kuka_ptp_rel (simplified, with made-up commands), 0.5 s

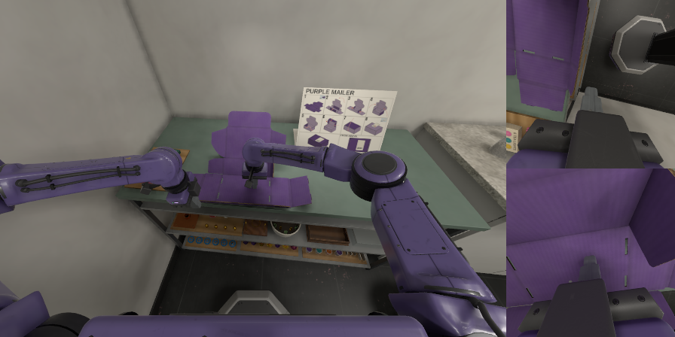R joints 94 10 70 72 -58 -85 88, 555 -6 865, 5 -1 -100, -5 -100 0, 0. L joints 131 58 46 127 -55 -76 -12, 410 193 953, 5 -12 -99, -100 4 -6, 0. Torso joints 743. Base. Head 0 49. Camera 126 1 1457, 66 0 -75, 0 -100 0

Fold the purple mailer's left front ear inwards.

R: PTP_REL {A1 0.03, A2 -0.02, A3 -0.04, A4 0.12, A5 -0.29, A6 0.27, A7 0.07}
L: PTP_REL {A1 0.67, A2 1.41, A3 -0.91, A4 -0.21, A5 1.17, A6 -1.07, A7 -1.12}
